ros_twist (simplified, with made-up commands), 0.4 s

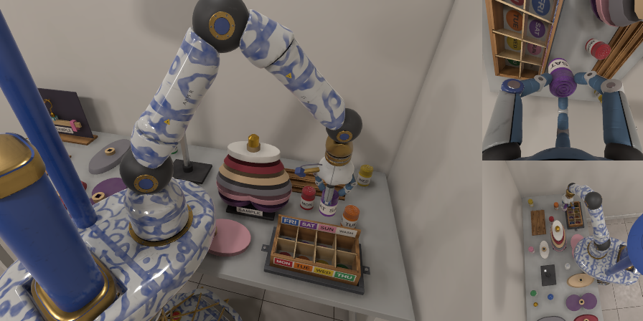R 415 -296 189, 21 4 -98, 95 22 21, 41, tips 0 -27 146, 25 15 146, -25 15 146. Base. Camera -186 -475 740, 62 51 -60, 63 -78 -2

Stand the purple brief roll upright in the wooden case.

twist: {linear: {x: -0.146, y: 0.041, z: -0.020}, angular: {x: 0.00, y: 0.01, z: 0.38}}
gripper: {position: 0.026}
thumb: {thumb_x: 0.000, thumb_y: 0.000, thumb_z: 0.000}
index: {index_x: 0.000, index_y: 0.000, index_z: 0.000}
middle: {middle_x: 0.000, middle_y: 0.000, middle_z: 0.000}
cmd_vel: {linear: {x: 0.000, y: 0.000}, angular: {z: 0.000}}
